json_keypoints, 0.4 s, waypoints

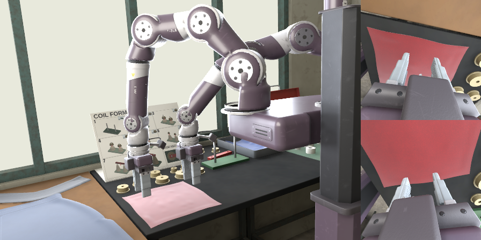R 303 250 62, -1 -1 -100, 100 9 -1, 50. L 294 430 64, 1 0 -100, 100 10 1, 50. Base. Camera -644 688 460, 90 -39 -18, -41 -91 -7
{"right": {"points": [304.0, 251.4, 181.8, 268.6, 247.2, 62.0, 337.9, 253.4, 61.6]}, "left": {"points": [292.9, 430.6, 184.0, 328.2, 433.5, 64.2, 259.0, 426.9, 63.9]}, "base": [0.0, 0.0, 0.000]}

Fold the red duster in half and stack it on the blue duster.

{"right": {"points": [303.4, 250.2, 141.4, 268.2, 246.5, 21.6, 337.5, 252.8, 21.2]}, "left": {"points": [292.4, 430.7, 141.8, 327.9, 434.4, 22.1, 258.7, 427.5, 21.5]}, "base": [-0.1, -0.1, 0.000]}
